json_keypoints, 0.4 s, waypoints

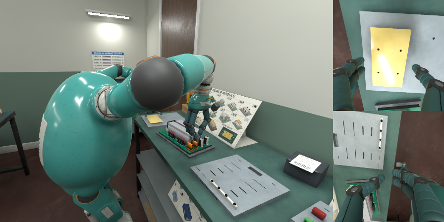R 267 -393 222, 0 1 -100, -100 1 0, 15, tips 0 -16 145, 12 15 147, -12 15 146. L 455 257 65, -2 1 -100, 97 -23 -2, 105, tips 0 62 145, 12 -61 147, -12 -61 147. Base. Camera -145 -787 482, 54 78 -31, 83 -56 2
{"right": {"points": [267.1, -394.3, 341.7, 283.8, -393.5, 221.6, 249.3, -393.1, 221.8], "thumb": [0.0, -16.3, 145.0], "index": [11.5, 15.4, 146.6], "middle": [-11.5, 15.1, 146.4]}, "left": {"points": [457.5, 256.5, 185.0, 516.4, 242.9, 63.9, 394.4, 271.5, 66.2], "thumb": [0.0, 61.7, 145.4], "index": [11.5, -60.7, 146.6], "middle": [-11.5, -60.7, 146.7]}, "base": [0.0, 0.0, 0.000]}

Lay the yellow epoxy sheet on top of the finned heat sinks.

{"right": {"points": [267.4, -394.0, 341.4, 283.9, -393.3, 221.3, 249.4, -392.8, 221.6], "thumb": [0.0, -16.0, 145.1], "index": [11.5, 14.6, 146.5], "middle": [-11.5, 14.4, 146.3]}, "left": {"points": [457.6, 255.8, 183.7, 517.4, 242.1, 62.9, 395.0, 270.7, 64.4], "thumb": [0.0, 61.2, 145.0], "index": [11.5, -61.0, 146.5], "middle": [-11.5, -61.0, 146.7]}, "base": [0.0, 0.1, 0.000]}
